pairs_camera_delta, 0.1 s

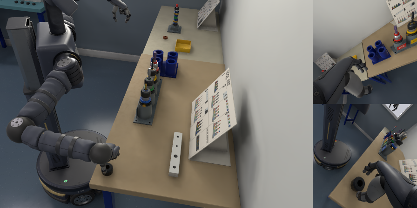R -209 246 1051, -6 76 65, 4 -65 76, 60, tips 14 9 124, 24 84 125, 6 85 125, -10 41 66, -21 39 60. L -221 -528 1584, -6 76 65, -100 -1 -8, 46, tips 15 -16 124, 24 -77 125, 6 -78 125, -10 -40 66, -21 -39 59. Base. Camera 937, 6 -76 -65

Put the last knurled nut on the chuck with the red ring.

R: position x=+0 y=+4 z=+2 rotation rx=-0.7 ry=-0.1 rz=-0.5 thumb thumb_x=+0 thumb_y=+0 thumb_z=+0 index index_x=+0 index_y=+0 index_z=+0 middle middle_x=+0 middle_y=+0 middle_z=+0 ring ring_x=+0 ring_y=-1 ring_z=-1 little little_x=+0 little_y=+0 little_z=+0 | L: position x=+0 y=+0 z=+1 grip=+1 thumb thumb_x=+0 thumb_y=+0 thumb_z=+0 index index_x=+0 index_y=+0 index_z=+0 middle middle_x=+0 middle_y=+0 middle_z=+0 little little_x=+1 little_y=+0 little_z=+0 | base forward=+0 left=+0 turn_left=+0.0
